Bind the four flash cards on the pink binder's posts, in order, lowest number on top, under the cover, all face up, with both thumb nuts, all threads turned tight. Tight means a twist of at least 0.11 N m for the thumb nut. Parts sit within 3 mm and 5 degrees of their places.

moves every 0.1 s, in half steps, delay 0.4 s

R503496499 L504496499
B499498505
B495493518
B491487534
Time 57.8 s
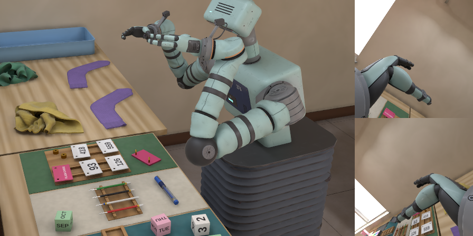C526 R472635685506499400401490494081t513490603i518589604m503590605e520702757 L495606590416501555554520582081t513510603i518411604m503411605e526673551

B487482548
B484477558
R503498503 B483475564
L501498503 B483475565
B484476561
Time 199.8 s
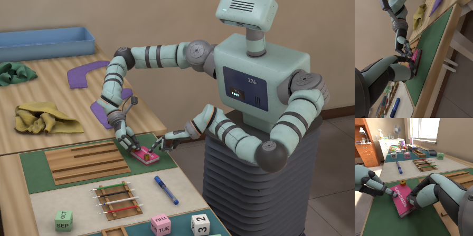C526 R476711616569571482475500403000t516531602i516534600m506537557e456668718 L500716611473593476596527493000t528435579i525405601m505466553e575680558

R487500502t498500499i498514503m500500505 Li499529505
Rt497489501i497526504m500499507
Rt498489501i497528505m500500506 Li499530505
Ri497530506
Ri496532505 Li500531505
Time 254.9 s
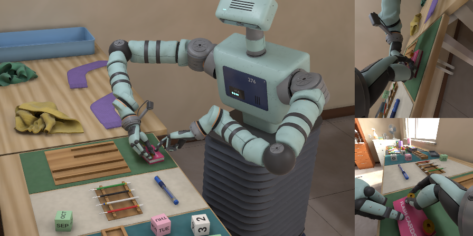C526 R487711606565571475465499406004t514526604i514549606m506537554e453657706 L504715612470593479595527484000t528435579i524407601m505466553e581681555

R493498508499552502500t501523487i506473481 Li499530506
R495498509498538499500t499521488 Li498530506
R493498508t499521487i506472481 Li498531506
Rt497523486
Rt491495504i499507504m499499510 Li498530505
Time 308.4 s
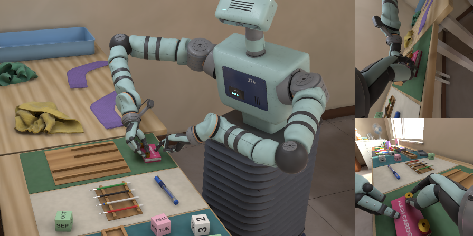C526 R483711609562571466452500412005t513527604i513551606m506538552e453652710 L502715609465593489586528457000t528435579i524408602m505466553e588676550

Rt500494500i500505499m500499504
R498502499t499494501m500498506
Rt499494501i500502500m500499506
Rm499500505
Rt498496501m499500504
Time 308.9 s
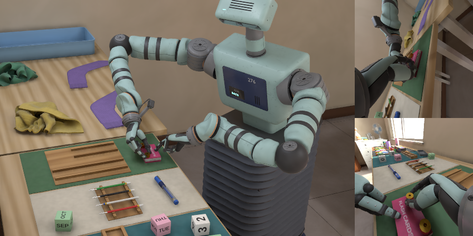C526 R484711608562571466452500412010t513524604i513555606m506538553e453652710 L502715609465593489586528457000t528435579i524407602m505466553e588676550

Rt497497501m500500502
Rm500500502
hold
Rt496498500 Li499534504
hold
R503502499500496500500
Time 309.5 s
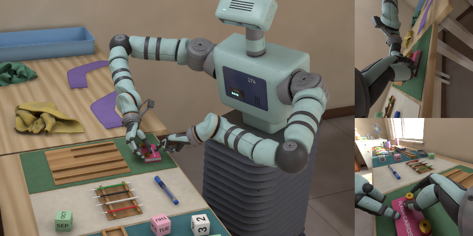C526 R483711608562571466452500412015t514520605i513559606m505536561e453652710 L502715609465593489586528457000t528435579i524407602m505466553e588676550

R501502498500492500500t496498500
R495506496501490503500t496498500e499514496
R495504496501482503500e500556513
R496504501500472500500t495500500 Li499535503
R497502497498462499500t494500500
R497502495500454500500t493500500
R498502493500452500500t492500500
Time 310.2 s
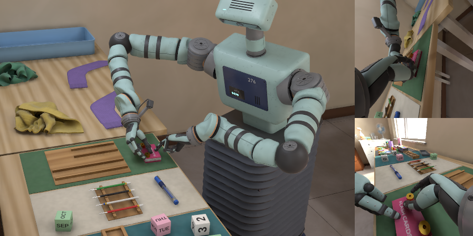C526 R484711608563572469456500410016t514518605i513559606m505536562e453651708 L502715609465593489586528457000t528435579i524407602m505466553e588676550

R498502493498452499500
R499502496498452499500t492500499
R499502496498456499500t492500499
R499502496500470500500t491499499
R499502497500482500500
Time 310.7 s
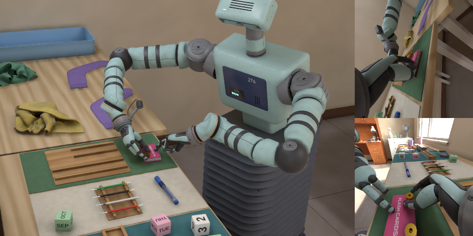C526 R483711608570572494491501400015t515520605i513559606m505536562e454666705 L502715609465593489586528457000t528435579i524408602m505466553e588676550

Rt492500499e504514489
hold
hold
Li500534504
hold
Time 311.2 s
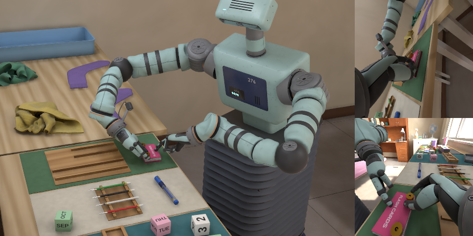C526 R484711607569571517523500403015t513520605i513559606m505536562e454671694 L502715609465593489586528457000t528435579i524407602m505466553e588676550

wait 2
R498504499500486500500t496501500i500497500e507518479
R499504497498474499500t499504500i500494499
R499504497498480499500t500504500i500494499e509518472
R498502499t500505500i500494500
hold
Rt498504500i499501500
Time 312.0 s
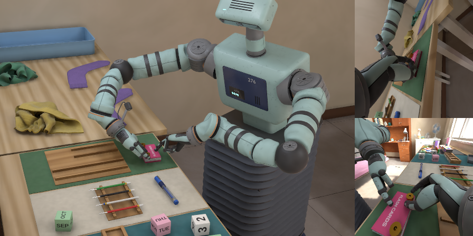C526 R484711607568571520528500404014t512520604i513558606m505536562e455673692 L502715609465593489586528457000t528435579i524407602m505466553e588676550

hold
Rt500513496i503484495m500500499
Rt502526489i506470487m500500497
R498502499500502500500t504535481i508463478 Li499535503
R497502501500516500500t502528486i506469483m500500497
R496500505500530500500t502528487i506471484m500500497
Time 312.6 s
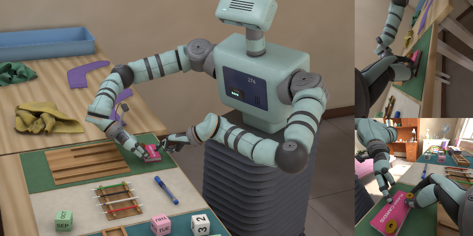C526 R484711607566571525536500407008t514525605i513554606m505536562e456675689 L502715609465593489586528457000t528435579i525407602m505466553e588676550

R498500506500536500500t503531484i507468481
R498502506500536500500t504534482i508465478m500500497
R496504505500536500500
R497504503500538500500m500500497
R501504504500538500500
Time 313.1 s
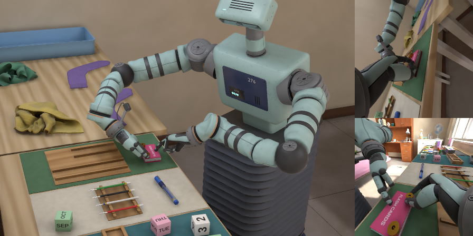C526 R484711607568571518526500403004t514527604i513551605m505536558e456675694 L502715609465593489586528457000t528435579i524407602m505466553e588676550

R503504505500536500500 Li499534503
R503504503498522499500m500501498
hold
Li499533503
hold
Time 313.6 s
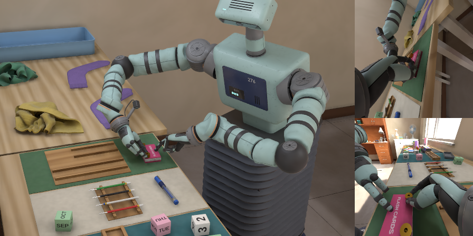C526 R483711608570571494491500400003t512528603i513550605m505537554e455672706 L502715609465593489586528457000t528435579i524408602m505466553e588676550

R501498498500500500500 Li499532504
Rt506531483
Rt505525486i506472482
Rt504521489i505476486
Rt503517492i504479488m500500501
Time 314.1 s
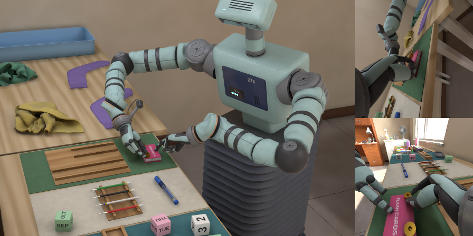C526 R482711608569571486481499402001t513530603i513549605m505538553e455670709 L502715609464593489586528457000t528435579i524408602m505466553e588676550

R509502499t503513495i503484492m500500502
R513502498501498498500t502500500i501498498m500499506
Rt501490502i499510501m500499505
R513502498t501487503i498512502m500500507
Rt502485503i499512502 Li500531504
Rt503485503i499506501
Rt501489501i500501500
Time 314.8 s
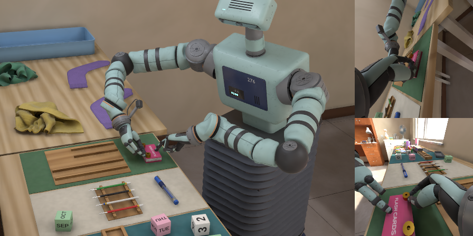C526 R482711608569571486481499402000t511533602i514547604m505537556e455670709 L502715609464593489586528457000t528435579i524409602m505466553e588676550

Rm500500501
Li499532504
Rt498498500
Rt498500500
Rt497501500
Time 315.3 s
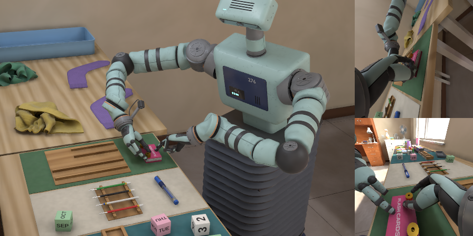C526 R484711608569571487482500402018t515517605i513559606m505537562e455671709 L502715609465593489586528457000t528435579i525407602m505466553e588676550

Rt497502500
Rt497503500
R498502499500498500500t496504500
R498502499500494500500t496504500 Li499533503
R499502497500488500500t496504499
R497502497500482500500t495504499
R497502495500474500500t495504499
R499502496500466500500
R499502496500472500500
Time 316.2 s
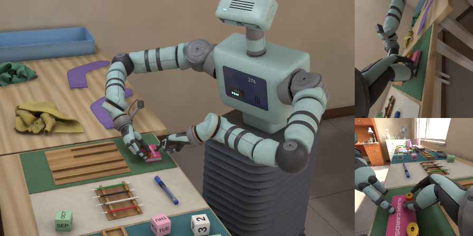C526 R484711608569571488484500401017t514518605i513559606m505537562e455671708 L502715609465593489586528457000t528435579i524407602m505466553e588676550

R499502497499482502500t495502500
R499502497499490502500t494501500
Li499532504
Rt494500499
Rt494500499
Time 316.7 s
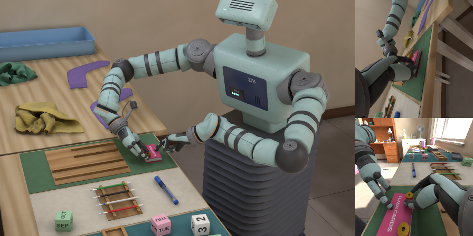C526 R484711608570571505507500400013t514522604i513559606m505537562e455675701 L502715609465593489586528457000t528435579i524408602m505466553e588676550

hold
Rt494500499
Li499533504
Rt494500500
Rt494499500
R498502499500496500500
R498502499500492500500
R499502497503486499500t494499500 Li500533504
R501502498504480499500t494498500
R501502496504478501500
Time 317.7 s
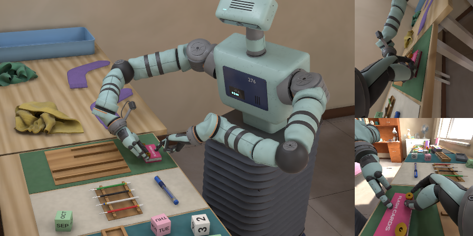C526 R484711607570571508511500401013t513522604i513559606m505537562e455675699 L502715609465593489586528457000t528435579i524407602m505466553e588676550

R501502496504478501500
R501502498504482501500
R500502500502490501500t496498500
hold
R498502499500498500500t497498500
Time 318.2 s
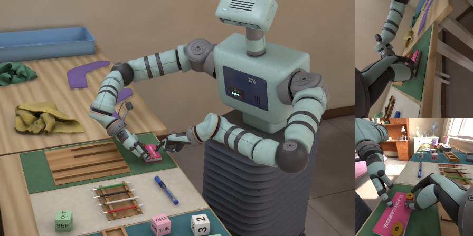C526 R484711607568571520525503403014t512521604i513559606m505537562e456675693 L502715609465593489586528457000t528435579i524407602m505466553e588676550

hold
Rt498498500
Rt498499500
hold
Rt499501500i500497500
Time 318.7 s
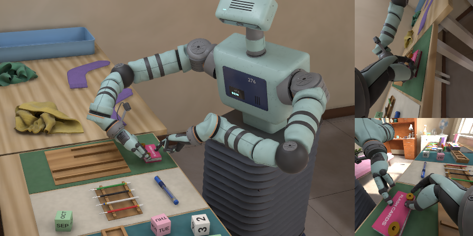C526 R484711607566571527533505406014t511521604i513559606m505537562e456675689 L502715609465593489586528457000t528435579i524407602m505466553e588676550

R499502502500498500500t501505500i500493500
R499502502502494501500
Rt501505500i501493500
Rt500505500i500498499
Rt500505500 Li499533504
Rt501511496i502485495m500500499
Rt502524490i505472488m500500497
